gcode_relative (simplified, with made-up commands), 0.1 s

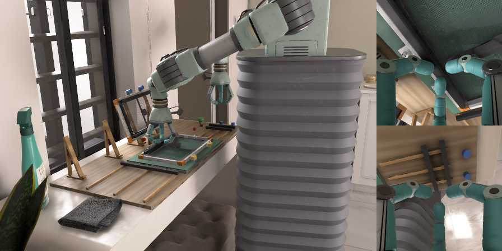R 293 -350 138, 0 0 -100, -84 -55 0, 24, tips 0 -20 133, 17 10 133, -17 10 132. L 493 -54 43, 1 0 -100, -97 25 -1, 21, tips 0 19 132, 16 -8 129, -17 -8 129. Base. Camera 114 1224 504, 20 -94 -28, -98 -20 -3

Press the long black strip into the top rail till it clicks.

T1 G91 G1 X0.0 Y0.0 Z0.0 A0.0 B0.0 C0.0 S23.6
T2 G91 G1 X0.8 Y-0.3 Z3.1 A0.0 B0.0 C0.0 S23.5
T2 M100 (index) 1.1 -0.3 0.8
